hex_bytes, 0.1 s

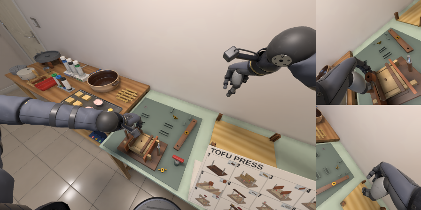R 266 291 359, 0 100 0, 10 0 99, 17, tips 15 24 124, 15 69 125, 6 43 74, -10 40 66, -22 39 60. L -111 527 325, 0 100 0, -45 0 -89, 22, tips 15 -29 125, 24 -65 125, 6 -66 125, -10 -42 56, -22 -42 51. Base. Camera 1514, 0 72 69, 100 0 0

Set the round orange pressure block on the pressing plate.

800800800800800800D4B80080080080080080080080080080080080080080080083D80F8A2800800800EC6800800800800800800800800800800800800800800800800800800
